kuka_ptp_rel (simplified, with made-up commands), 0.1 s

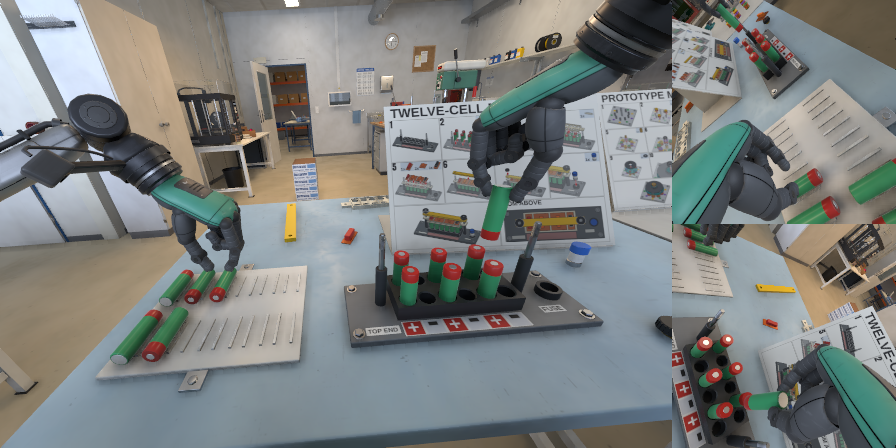R joints 136 49 -77 97 99 -83 3, 576 -144 169, 10 -13 -99, 69 73 -2, 7, tips 16 32 124, 16 62 125, 7 45 63, -10 43 56, -22 41 51. L joints 118 64 -72 94 117 -89 -44, 547 249 61, 1 9 -100, -18 98 8, 6, tips 15 -32 123, 16 -63 124, 6 -43 73, -10 -40 65, -21 -39 59. Torso joints 75. Base. Head 9 4. Camera 268 14 269, 89 15 -43, 14 -99 -6

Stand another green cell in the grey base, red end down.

R: PTP_REL {A1 0.12, A2 0.23, A3 -0.50, A4 0.61, A5 -1.59, A6 -0.09, A7 0.98}
R: GRIP(0.0)
L: PTP_REL {A1 -0.12, A2 0.09, A3 -0.03, A4 -0.03, A5 -0.03, A6 0.06, A7 -0.18}
L: GRIP(9.6)
L: SET_thumb({thumb_x -0.1, thumb_y 5.9, thumb_z 1.2})
L: SET_index({index_x -0.2, index_y -3.4, index_z 1.1})
L: SET_middle({middle_x 1.0, middle_y 0.1, middle_z 0.6})
